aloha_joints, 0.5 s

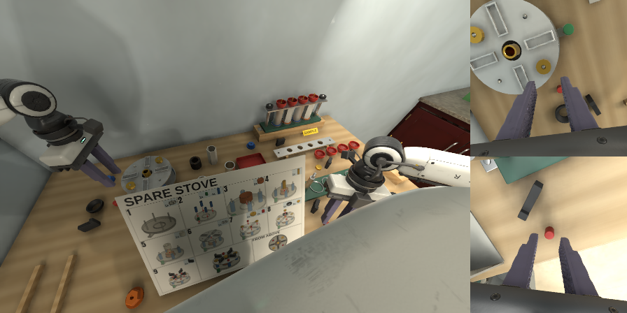R joints 104 112 -127 137 -100 83 -117, 177 -379 867, -17 12 -98, -60 -80 0, 32. L joints 99 34 -106 80 101 -80 -65, 543 203 964, 0 -3 -100, -95 31 -1, 37. Torso joints 401. Base. Head -24 49. Camera 141 -32 1367, 60 -27 -75, -41 -91 0
[1.735, 0.599, -1.843, 1.388, 1.758, -1.404, -1.131, 0.29, 1.816, 1.951, -2.210, 2.383, -1.745, 1.455, -2.033, 0.25, 0.401, 0.000, 0.000, 0.000, -0.418, 0.849]

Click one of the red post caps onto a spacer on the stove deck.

[1.726, 0.727, -1.858, 1.398, 1.786, -1.358, -0.902, 0.25, 1.816, 1.948, -2.213, 2.382, -1.747, 1.452, -2.032, 0.25, 0.402, 0.000, 0.000, 0.000, -0.418, 0.849]
